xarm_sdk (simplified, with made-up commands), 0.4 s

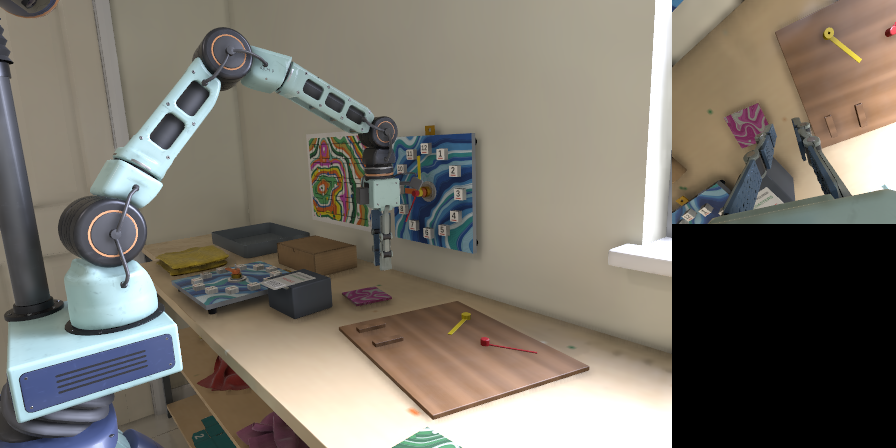R 585 -13 126, -1 1 -100, -35 -94 0, 30. Base. Camera -68 -820 404, 54 82 -18, 83 -56 -7
arm.set_servo_cartesian([584.5, -12.8, 125.5, -179.8, 0.6, -20.5])
arm.set_gripper_position(187)
base.move(0.0, 0.0, 0.0)

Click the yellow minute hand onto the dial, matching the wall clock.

arm.set_servo_cartesian([636.4, -118.7, 120.0, -180.1, 0.2, -7.4])
base.move(0.1, 0.1, 0.0)
